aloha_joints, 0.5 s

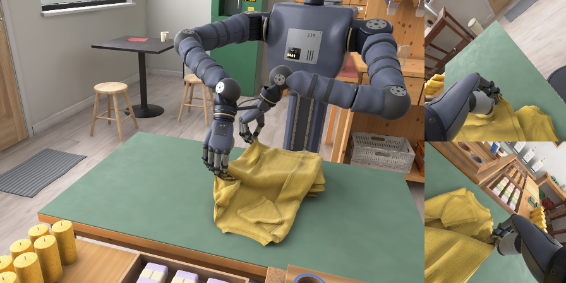R joints 84 21 -102 79 59 -53 55, 638 -37 95, -6 -2 -100, 96 28 -7, 0, tips 14 51 120, 21 59 127, 3 57 126, -13 49 122, -28 51 109. L joints 65 22 -79 108 63 -73 11, 422 -36 109, -6 19 -98, -31 93 20, 0, tips 13 -50 120, 25 -55 125, 3 -57 126, -13 -49 122, -28 -51 110. Torso joints 695. Base. Camera 1407 338 583, -80 -43 -43, -49 87 3
[1.127, 0.386, -1.373, 1.889, 1.099, -1.277, 0.186, 0.00, 0.013, -0.050, 0.120, 0.025, -0.055, 0.125, 0.003, -0.057, 0.126, -0.013, -0.049, 0.122, -0.028, -0.051, 0.110, 1.459, 0.361, -1.773, 1.374, 1.029, -0.929, 0.962, 0.00, 0.014, 0.051, 0.120, 0.021, 0.059, 0.127, 0.003, 0.057, 0.126, -0.013, 0.049, 0.122, -0.028, 0.051, 0.109, 0.695, 0.000, 0.000, 0.000]

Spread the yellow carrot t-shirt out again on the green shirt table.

[1.109, 0.492, -1.353, 1.964, 1.081, -1.287, 0.241, 0.00, 0.019, -0.071, 0.107, 0.020, -0.037, 0.117, 0.004, -0.045, 0.121, -0.013, -0.049, 0.122, -0.028, -0.051, 0.110, 1.439, 0.226, -1.744, 1.260, 1.063, -0.924, 0.874, 0.00, 0.019, 0.072, 0.107, 0.020, 0.036, 0.117, 0.005, 0.045, 0.121, -0.013, 0.049, 0.122, -0.028, 0.051, 0.109, 0.695, 0.000, 0.000, -0.079]
